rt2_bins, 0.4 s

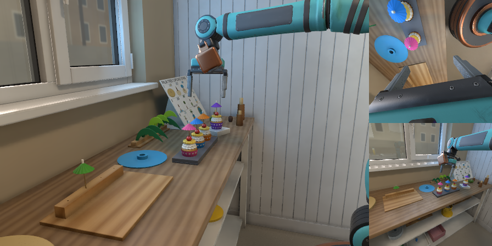R 601 88 253, -7 21 -98, -95 -32 0, 110. Camera 87 903 373, 58 -78 -23, -80 -60 -2

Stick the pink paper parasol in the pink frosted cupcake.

1 128 128 128 128 128 128 0
